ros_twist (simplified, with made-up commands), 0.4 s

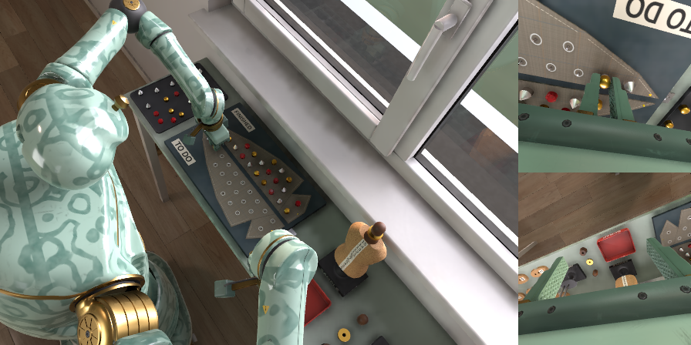R 342 -298 1094, 0 0 -100, 0 100 0, 110. L 447 219 819, 8 3 -100, -18 98 2, 15. Base. Camera 202 -416 1847, 27 42 -87, 90 -44 7

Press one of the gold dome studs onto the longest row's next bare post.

right_twist: {linear: {x: 0.000, y: 0.000, z: 0.000}, angular: {x: 0.00, y: 0.00, z: 0.00}}
right_gripper: {position: 0.110}
left_twist: {linear: {x: 0.001, y: -0.001, z: -0.040}, angular: {x: 0.00, y: 0.00, z: 0.00}}
left_gripper: {position: 0.000}
cmd_vel: {linear: {x: 0.000, y: 0.000}, angular: {z: 0.000}}
